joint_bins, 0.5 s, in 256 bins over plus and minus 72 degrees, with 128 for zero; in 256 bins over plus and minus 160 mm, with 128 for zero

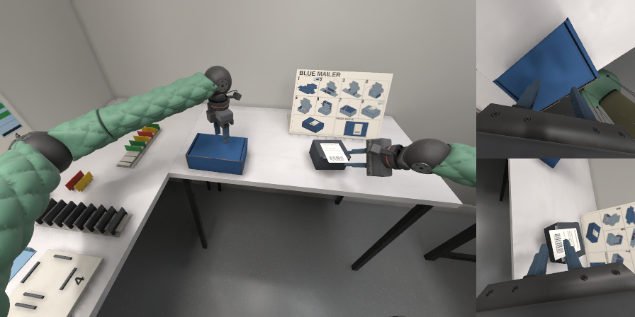R joints 77 99 -93 135 61 -28 -43, 586 -457 924, 70 33 -64, 70 -10 71, 30. L joints 76 24 -74 99 79 -101 6, 756 -30 938, -1 0 -100, -91 -40 1, 58. Torso joints 620. Base. Head -7 42. Camera 143 -16 1385, 73 -9 -68, -13 -99 0

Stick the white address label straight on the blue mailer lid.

128 128 128 128 128 128 128 70 132 123 128 115 129 128 200 4 128 128 128 128 128 128
